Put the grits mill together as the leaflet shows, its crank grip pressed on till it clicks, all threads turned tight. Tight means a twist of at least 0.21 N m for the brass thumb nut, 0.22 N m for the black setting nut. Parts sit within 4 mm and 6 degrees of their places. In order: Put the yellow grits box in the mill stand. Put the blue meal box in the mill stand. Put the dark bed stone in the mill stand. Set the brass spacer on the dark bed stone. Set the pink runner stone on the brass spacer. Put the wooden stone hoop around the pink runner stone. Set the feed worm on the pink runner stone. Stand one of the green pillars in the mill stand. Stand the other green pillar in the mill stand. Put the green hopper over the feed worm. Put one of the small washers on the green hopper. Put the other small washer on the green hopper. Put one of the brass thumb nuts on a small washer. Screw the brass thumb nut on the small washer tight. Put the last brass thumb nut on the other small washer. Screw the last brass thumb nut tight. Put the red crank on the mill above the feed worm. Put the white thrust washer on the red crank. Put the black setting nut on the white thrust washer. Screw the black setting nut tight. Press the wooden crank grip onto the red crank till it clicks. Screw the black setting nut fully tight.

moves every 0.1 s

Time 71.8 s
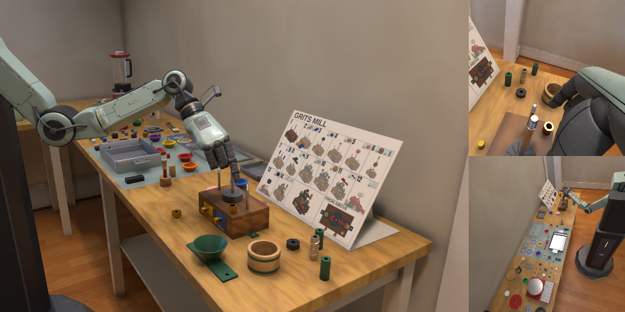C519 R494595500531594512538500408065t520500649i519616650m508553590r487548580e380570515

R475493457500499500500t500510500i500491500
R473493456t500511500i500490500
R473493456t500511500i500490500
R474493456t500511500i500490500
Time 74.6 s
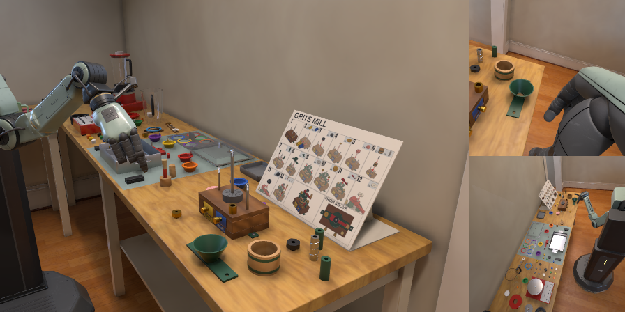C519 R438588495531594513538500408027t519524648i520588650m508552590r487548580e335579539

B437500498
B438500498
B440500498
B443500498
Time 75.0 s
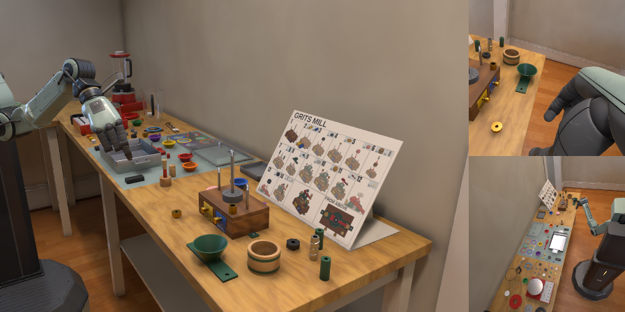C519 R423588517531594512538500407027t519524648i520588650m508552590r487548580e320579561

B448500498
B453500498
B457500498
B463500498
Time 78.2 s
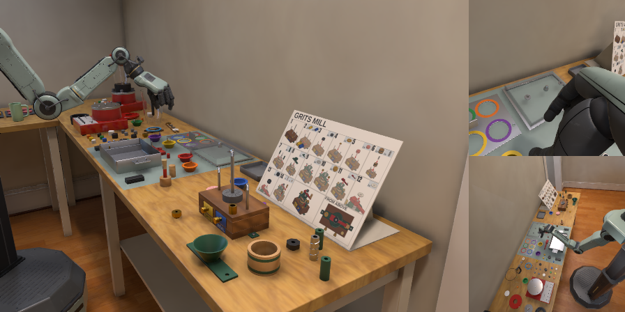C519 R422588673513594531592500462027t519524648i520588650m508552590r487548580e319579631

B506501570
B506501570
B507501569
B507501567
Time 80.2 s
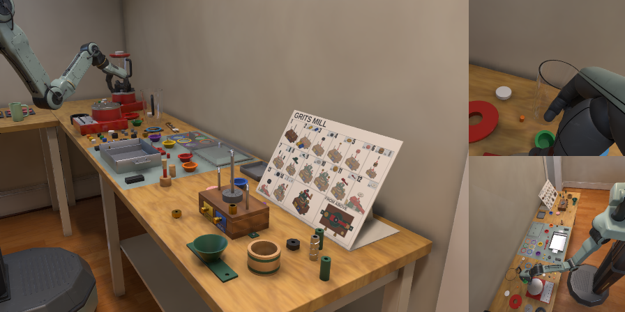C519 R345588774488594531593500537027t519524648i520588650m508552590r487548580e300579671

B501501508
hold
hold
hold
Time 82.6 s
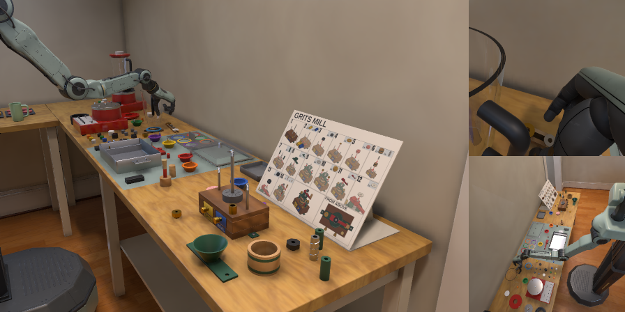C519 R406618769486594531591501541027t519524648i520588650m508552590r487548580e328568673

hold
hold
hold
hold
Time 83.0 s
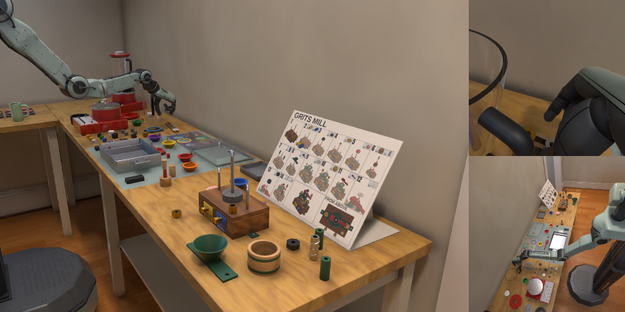C519 R407618770486594531591500540027t519524648i520588650m508552590r487548580e329568674

hold
hold
R499500501
hold
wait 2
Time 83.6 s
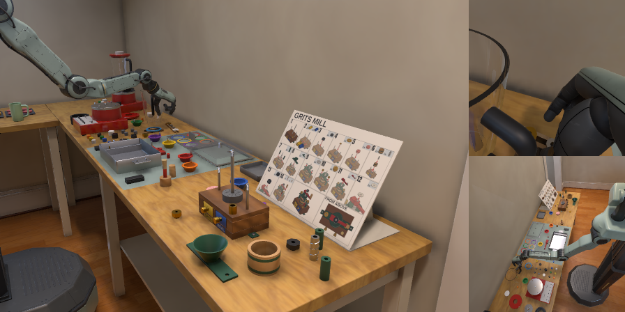C519 R406618770487594531592500540027t519524648i520588650m508552590r487548580e329568674

R502507504
R504514508
R505520511
R506522513501500500500
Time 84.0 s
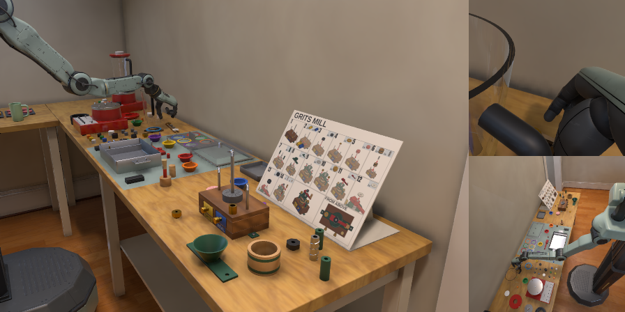C519 R408625774486594531591500540027t519524648i520588650m508552590r487548580e331565677

R504521511
R503518507
R502515504500500500500
R501512502
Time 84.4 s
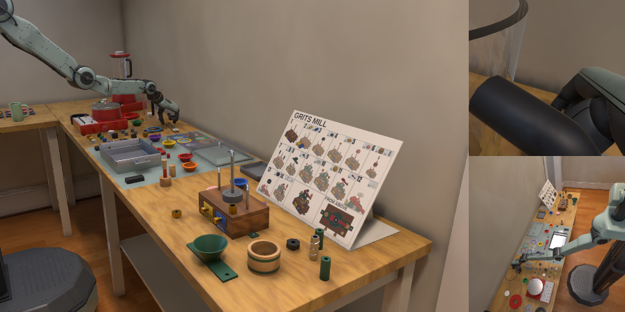C519 R409632777486594531591500541027t519524648i520588650m508552590r487548580e334559681

R500506501
hold
hold
Rt500501500
Rt500504500i500496500
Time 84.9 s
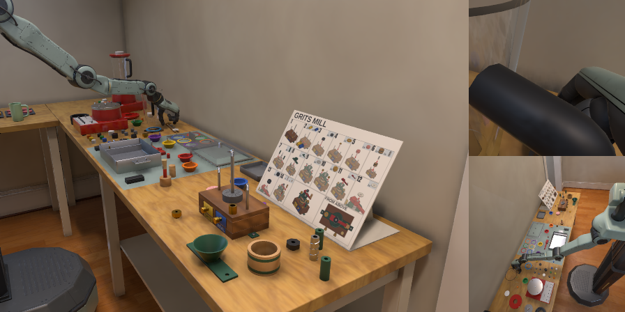C519 R409633777486594532591500541027t519525648i520588650m508552590r487548580e335558682

hold
Rt500504500i500496500
Rt500504500i500496500
Ri500496500
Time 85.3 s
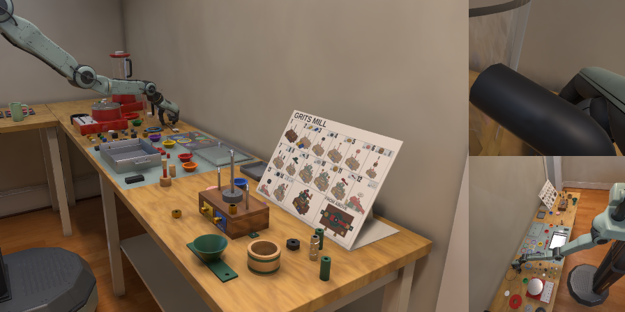C519 R409633777486594531591500541021t520528648i520584650m508552590r487548580e335558682

Rt499504500i500496500
Rt499504500i500496500
Rt499504500i500496500
Rt499505500i500496500
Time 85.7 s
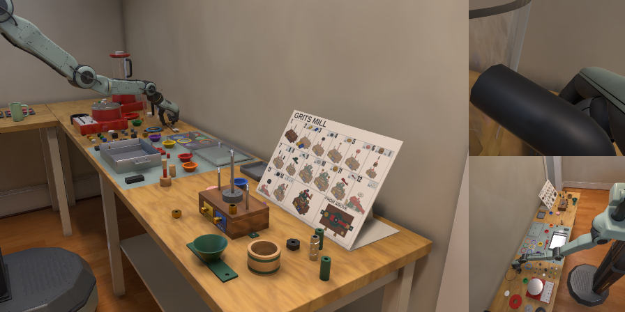C519 R409633777486594531591500541016t520531649i520579650m508552590r487548580e335558682

Ri500495500
Rt500502499i500498499
Rt500506498i501495498m500500498r500500498
Rt500509498i501493498m500499496r500500496
Ri501494499
Rt500508499m500500496r500500496
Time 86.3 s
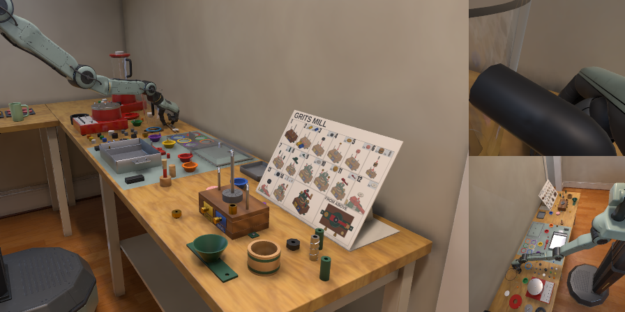C519 R409633777486594531591500541013t520532649i521577650m508552587r487548576e335558682

Rm500500496r500500497
Rm500500496r500500497
Rm500500496r500501497
R500499500
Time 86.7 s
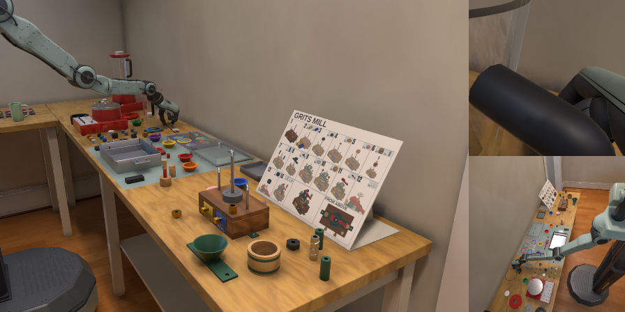C519 R409633777486594531591500541013t520532649i521577650m508552582r487549572e335558682

R501490500m500500496r500501497
R501477500t500505499i501495499r500501497
R500464500500498500500t500503499i500497499m500501498r499501498
R500455500500496500500m500501501r499501501
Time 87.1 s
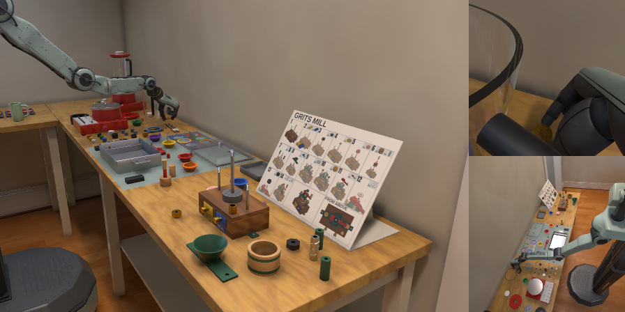C519 R409624777486594531591500541014t520532649i521578650m508552578r487550569e333561680

R501450500500495500500i500496499m500501502r500500502
R500449501500495500500t500505499
R498448502500494501500i501494499
R495448501500494501500t501506499m500500499r500500499
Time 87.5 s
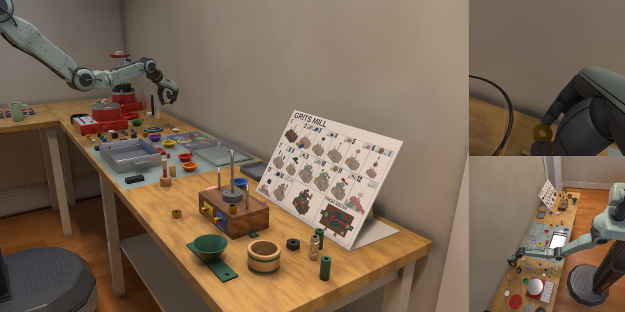C519 R409602777484594530588500548014t520532649i521578650m508553579r487550571e334560680

R486451503500493500500t501507498i501493498m500501498r500501498
R477456505500493500500
R465466508500493501500t501508498i501492498m500501498r500501498
R456477511499493501500t500508499
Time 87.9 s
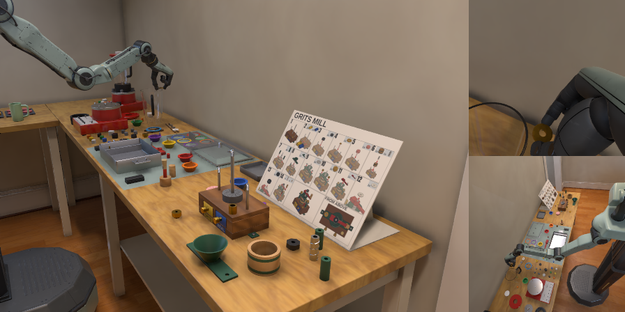C519 R399584779481594529583499556014t520533648i521577650m508554577r487551568e333560681

R452488511499493501500
R450495511500494501500
R449499511500494501500
R449500511500494500500
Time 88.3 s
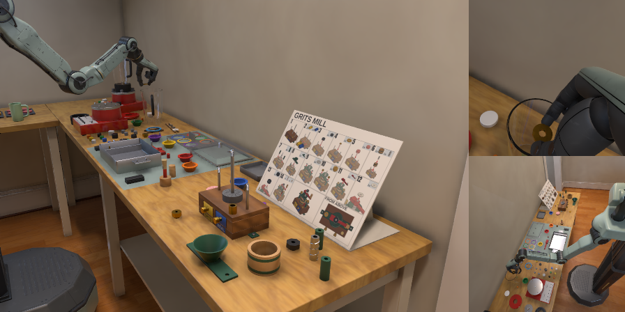C519 R377580783478594527577500563014t520533649i521577650m508554576r487551568e324565682

R449500512500495500500
R449501511500495501500
R449501511500494501500
R450500511500494501500
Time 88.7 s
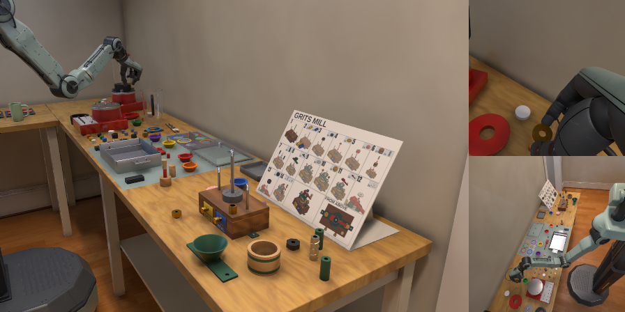C519 R355580788476594525572499569014t520533649i521577650m508554576r487551568e314569683

R450500511499494501500
R450500511500495500500
R450499511500495500500
R452500509500495501500
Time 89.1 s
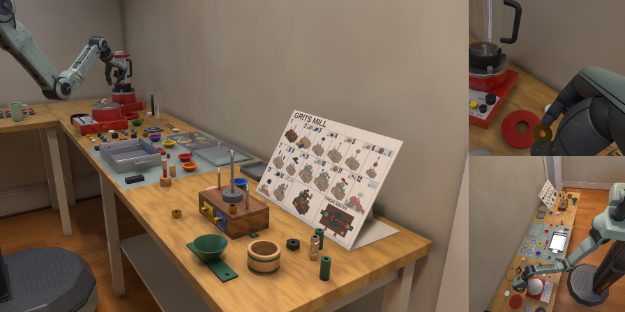C519 R333580792475594523566500575014t520533649i521577650m508554576r487551568e304571684

R458500508500495501500
R466500507500496500500
R474499506500497500500t501506499i501494499
R482500504500498501500t501504499i500496499m500499501r500500501
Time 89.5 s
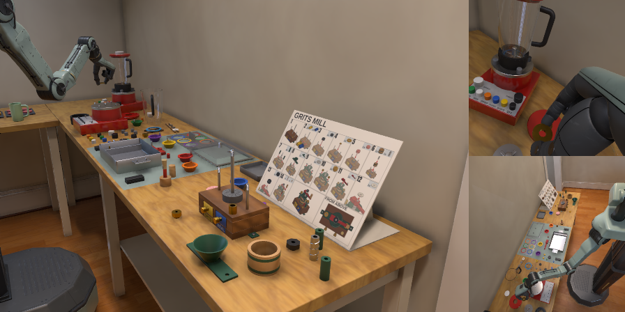C519 R317580795473594521562500578014t520533649i521577650m508554576r487551568e298572685

R490500502m500499503r500499503
Rm500499504r500499504
Rr500499503
hold
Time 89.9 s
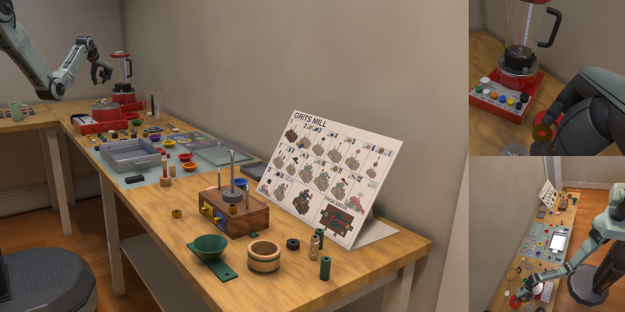C519 R314580795472594521561500579014t520532649i520578650m508553580r487550571e298572685

hold
Rm500500502r500499501
B500500499
B500500496
B499500491
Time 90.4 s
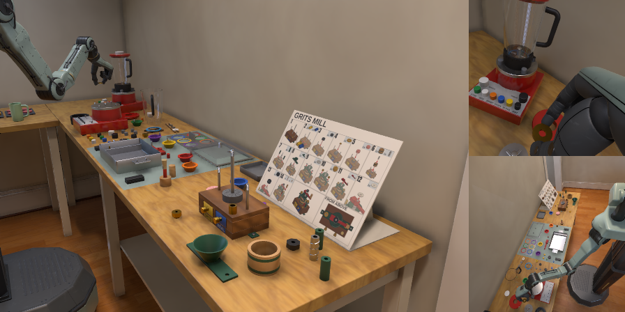C519 R316581795473594521562500579014t520532649i520578650m508553582r487549573e298572685

B498500485
B498500480
R501499499 B498500476
B497500471
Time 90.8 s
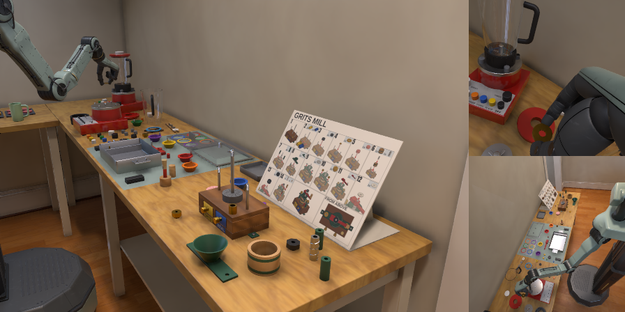C519 R326580791474594523567500574014t520532649i520578650m508553582r487549573e301572682

B497500466
B497500462
B496500459
R501500500 B495500455
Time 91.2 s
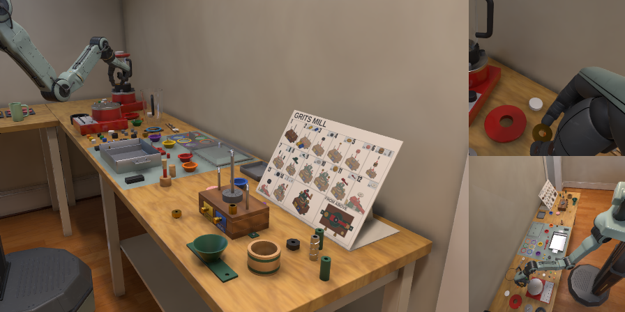C519 R345580782477594526575500566014t520532649i520578650m508553582r487549573e307572677

B495500451
B495500447
B495500444
B494500442
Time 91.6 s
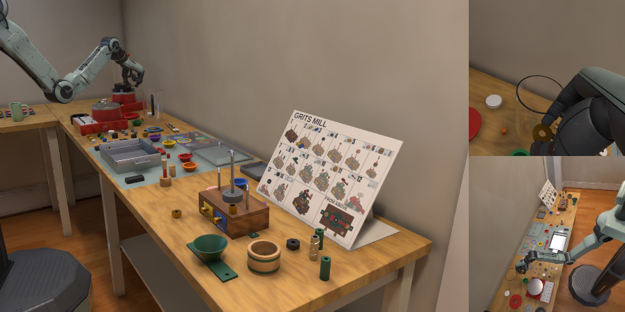C519 R369580766481594530585500553014t520532649i520578650m508553582r487549573e314572669

B494500439
R500499499 B494500437
B494500434
B493500432
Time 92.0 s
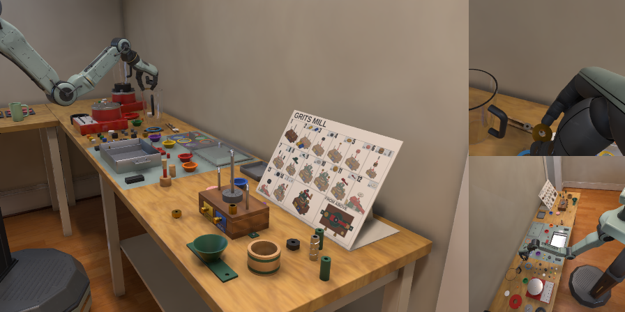C519 R394580741488594533594500535014t520532649i520578650m508553582r487549573e321572658

B493501431
B493501431
B494501430
B493501430
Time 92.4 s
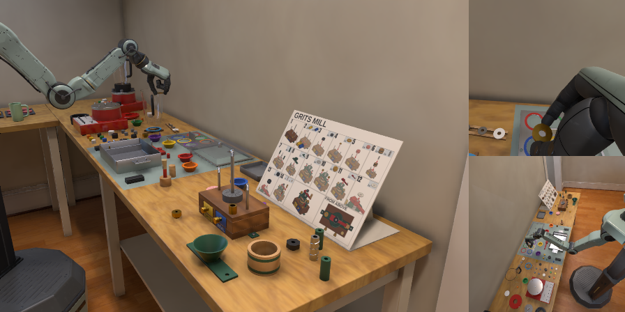C519 R415580710495594534599500514014t520532649i520578650m508553582r487549573e326572644

B493501430
B493501431
Rt499504499 B494501431
B494501432
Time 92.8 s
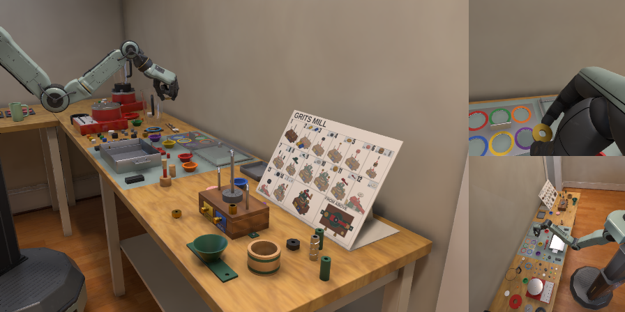C519 R429580675502594535600500493014t520532649i520578650m508553582r487549573e327572629

B494501433
B493501435
B494501438
B494501441
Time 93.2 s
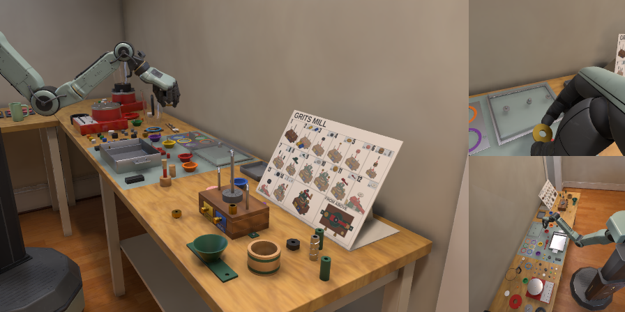C519 R434580641509594534596500474014t519532649i520578650m508553582r487549573e326572616

B495501443
B495501445
B495501448
B495501452
